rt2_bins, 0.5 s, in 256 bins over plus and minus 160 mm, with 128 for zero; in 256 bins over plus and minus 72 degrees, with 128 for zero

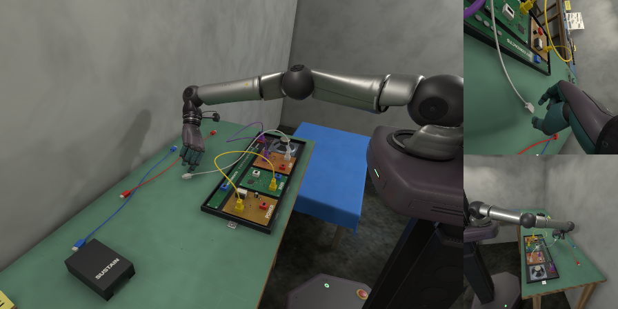R 673 -49 43, 32 32 -89, -70 71 0, 16, tips 15 25 124, 15 69 125, 7 43 74, -10 40 66, -21 39 59. Base. Camera 362 635 557, 19 -82 -53, -97 -25 4

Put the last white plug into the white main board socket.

0 121 129 109 142 114 124 214 128 128 128 128 128 128 128 128 128 128 128 128 128 128 128 128 128 128
